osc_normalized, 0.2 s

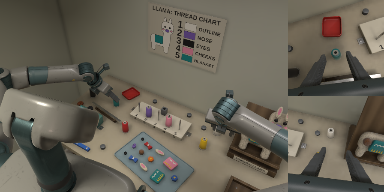R 604 -333 151, 49 -9 -87, -17 -98 0, 57. L 735 227 71, 45 -21 -87, -42 -91 0, 56. Base. Camera -134 -248 921, 71 25 -65, 32 -95 -1

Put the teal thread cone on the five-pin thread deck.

[0.000, 0.000, 0.000, 0.000, 0.000, 0.000, 0.11, 0.049, -0.025, -0.103, 0.000, 0.000, 0.000, 0.12, 0.000, 0.000, 0.000]
